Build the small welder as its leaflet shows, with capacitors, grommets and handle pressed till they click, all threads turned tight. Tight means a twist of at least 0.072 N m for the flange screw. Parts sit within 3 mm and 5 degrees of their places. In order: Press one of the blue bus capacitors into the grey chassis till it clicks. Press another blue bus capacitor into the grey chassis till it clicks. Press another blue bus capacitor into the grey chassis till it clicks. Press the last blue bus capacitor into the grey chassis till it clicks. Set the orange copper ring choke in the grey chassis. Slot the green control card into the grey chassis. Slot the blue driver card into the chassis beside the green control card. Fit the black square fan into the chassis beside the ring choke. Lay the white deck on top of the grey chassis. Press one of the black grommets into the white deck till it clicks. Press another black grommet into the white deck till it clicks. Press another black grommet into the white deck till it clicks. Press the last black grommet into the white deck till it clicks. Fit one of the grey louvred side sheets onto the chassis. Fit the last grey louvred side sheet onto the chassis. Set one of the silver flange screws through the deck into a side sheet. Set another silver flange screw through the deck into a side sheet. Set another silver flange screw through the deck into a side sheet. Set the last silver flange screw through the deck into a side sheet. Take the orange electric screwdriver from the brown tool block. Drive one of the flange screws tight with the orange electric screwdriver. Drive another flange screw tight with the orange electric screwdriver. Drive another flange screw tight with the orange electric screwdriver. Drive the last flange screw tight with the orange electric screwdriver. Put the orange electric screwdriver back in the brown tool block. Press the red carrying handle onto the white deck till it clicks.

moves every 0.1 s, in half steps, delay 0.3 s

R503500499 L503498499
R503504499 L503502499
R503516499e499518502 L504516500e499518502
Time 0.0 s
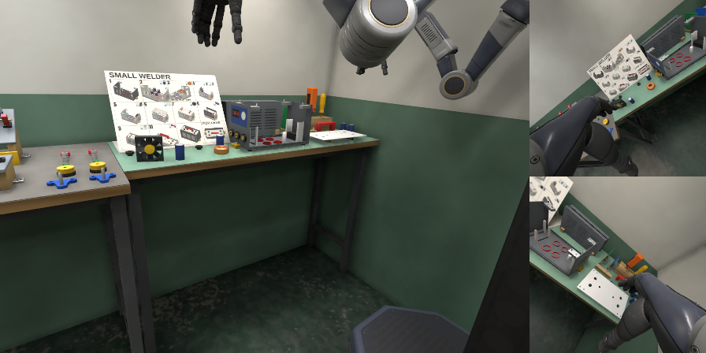C519 R600493551500600500442500581096t515488623i521606624m504606625r487607622l472604602e656500499 L473484425500600500559500419096t515512623i521394624m504394625r487393622l472396602e538481376

R504534500e499536502 L504534500e499536502
R504546500e501544498 L503544499e500544500
R502548501e502544495 L502548501e504544502
R503544499e502542496 L503544499e502544501
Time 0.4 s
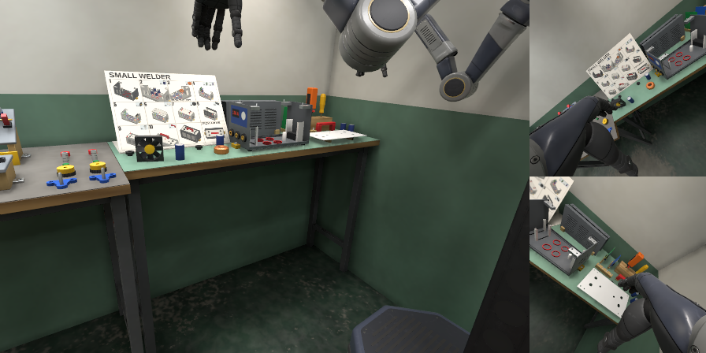C519 R600498551500600500442500581096t515488623i521606624m504606625r487607622l472604602e656505499 L473488425500600500559500419096t515512623i521394624m504394625r487393622l472396602e539486376

R503540499e500540500 L505538498e499542502
R504538500e499540502 L505536498e497538501
R504534500e498538504 L504534500e496536500
R503524499e493532510 L502524501e492530498
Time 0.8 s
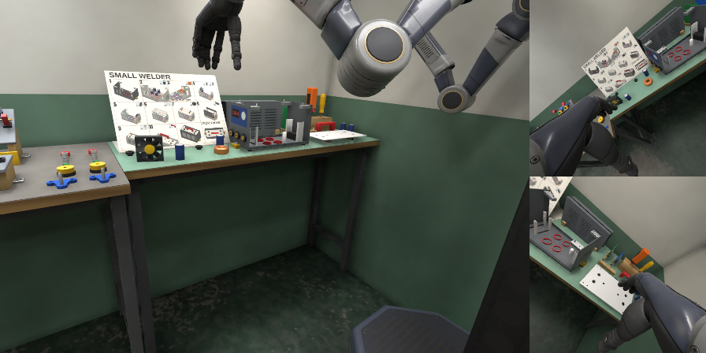C519 R600509551500600500442500581096t515488623i521606624m504606625r487607622l472604602e657514498 L473499425500600500559500419096t515512623i521394624m504394625r487393622l472396602e539495376

Le493514501
R503500499
hold
hold
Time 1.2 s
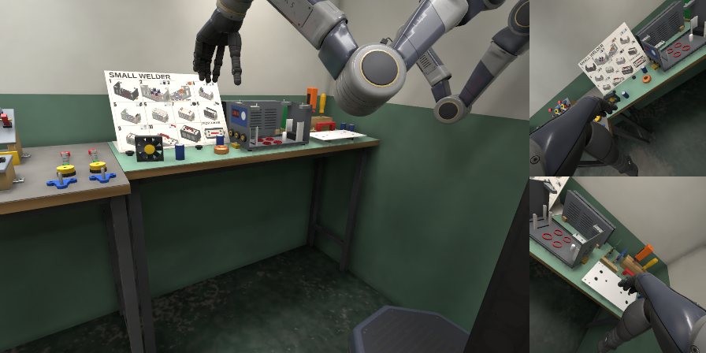C519 R600513551500600500442500581096t515488623i521606624m504606625r487607622l472604602e656521500 L473504425500600500559500419096t515512623i521394624m504394625r487393622l472396602e538502376

hold
hold
B505503500
B513507499
B522511498
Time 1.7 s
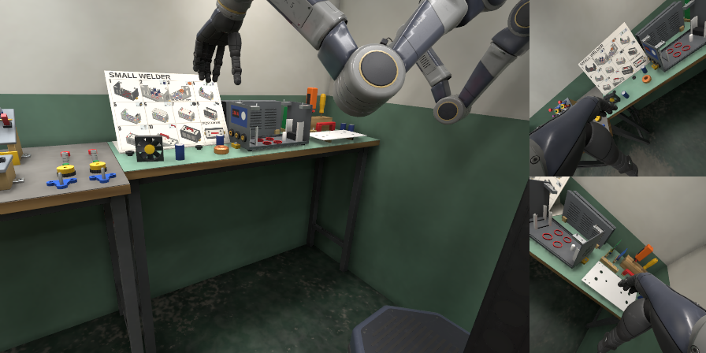C519 R600513551500600500442500581096t515488623i521606624m504606625r487607622l472604602e656521499 L473504425500600500559500419096t515512623i521394624m504394625r487393622l472396602e538501376

B529516497
B536520497
B543523497
B548525496
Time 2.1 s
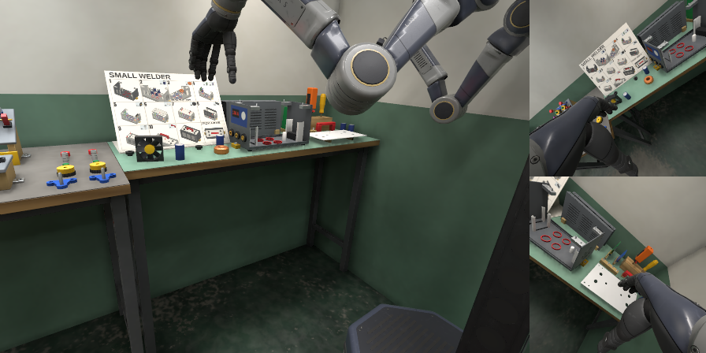C519 R595513554500600500442500581096t515488623i521606624m504606625r487607622l472604602e647521504 L467503429500600500558500419096t515512623i521394624m504394625r487393622l472396602e529501381

B551527495
B553528495
B555529496
B556530496
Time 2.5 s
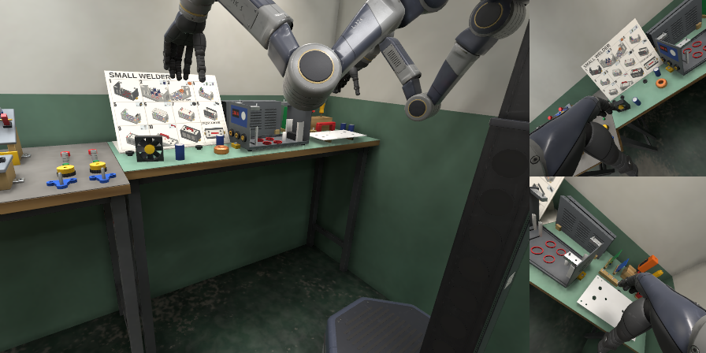C519 R576513565500600500443500582096t515488623i521606624m504606625r487607622l472604602e627521514 L446504441500600500558500418096t515512623i521394624m504394625r487393622l472396602e508501393

B554529495
B551527495
B548525496
B543523497
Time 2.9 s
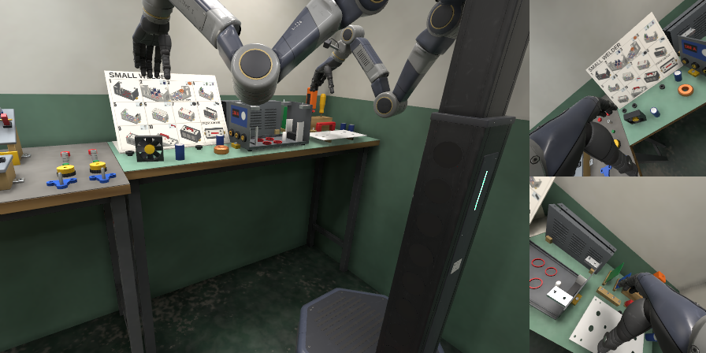C519 R552513578500600500444500583096t515488623i521606624m504606625r487607622l472604602e604521526 L421504456500600500556500417096t515512623i521394624m504394625r487393622l472396602e482501407

B537520497
B530516497
B522512498
B514508499
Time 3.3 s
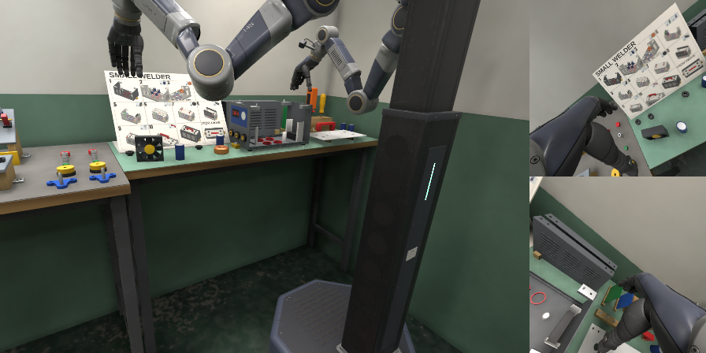C519 R533514589500600500445500584096t515488623i521606624m504606625r487607622l472604602e585521536 L401504470500600500555500417096t515512623i521394624m504394625r487393622l472396602e463501418

hold
hold
hold
hold
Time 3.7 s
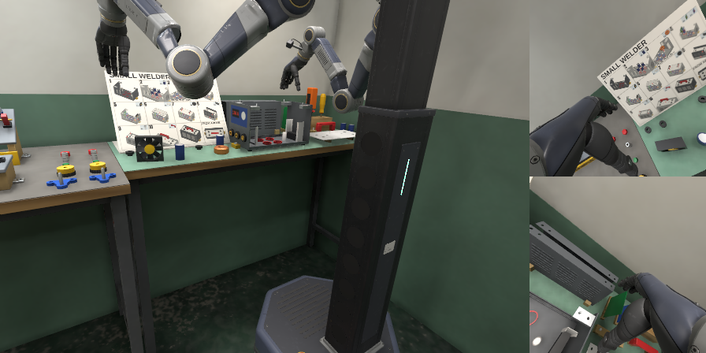C519 R525513594500600500445500584096t515488623i521606624m504606625r487607622l472604602e579521540 L392504475500600500555500416096t515512623i521394624m504394625r487393622l472396602e455502422

hold
hold
hold
hold
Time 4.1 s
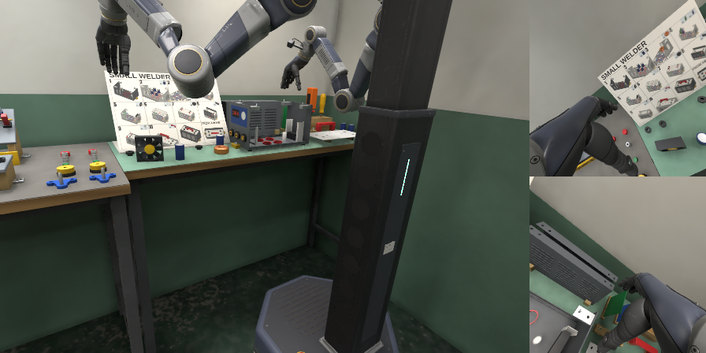C519 R527513594500600500445500584096t515488623i521606624m504606625r487607622l472604602e579521540 L393503474500600500555500416096t515512623i521394624m504394625r487393622l472396602e456501422

hold
hold
hold
R502498501
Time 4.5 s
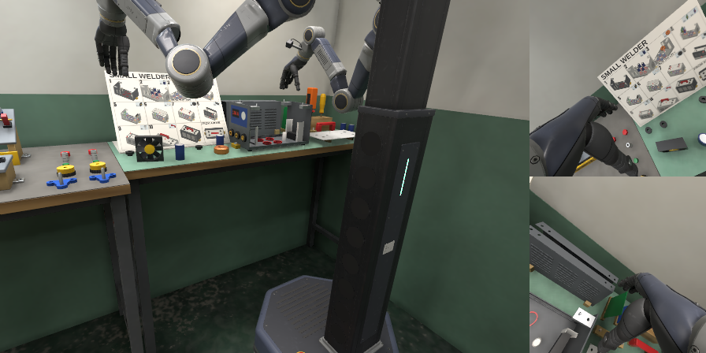C519 R526513594500600500445500584096t515488623i521606624m504606625r487607622l472604602e579521540 L392504475500600500555500416096t515512623i521394624m504394625r487393622l472396602e456501422

R502492505501498503500
R506484511502496505500e507494516
R508476518504496506500e513490527
R512468524504494506500e515484532
